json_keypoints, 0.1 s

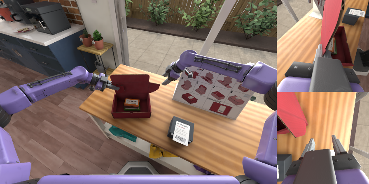R 628 -176 178, 26 34 -91, 96 -18 21, 60. L 563 134 170, 8 -84 -54, -98 5 -21, 8. Base. Head 0 50. Camera 126 -1 645, 64 0 -77, 0 -100 0
{"right": {"points": [596.8, -215.9, 286.8, 589.5, -168.6, 169.8, 666.2, -182.8, 186.5]}, "left": {"points": [553.8, 234.3, 235.2, 549.2, 134.7, 167.0, 576.5, 133.3, 173.0]}, "base": [0.0, 0.0, 0.000], "head": [0.000, 0.874]}

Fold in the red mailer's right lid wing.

{"right": {"points": [590.4, -186.3, 271.2, 581.6, -137.0, 155.0, 658.6, -150.8, 170.8]}, "left": {"points": [554.5, 234.8, 233.6, 551.8, 134.9, 166.1, 575.4, 133.7, 171.3]}, "base": [0.1, 0.0, 0.000], "head": [0.003, 0.873]}
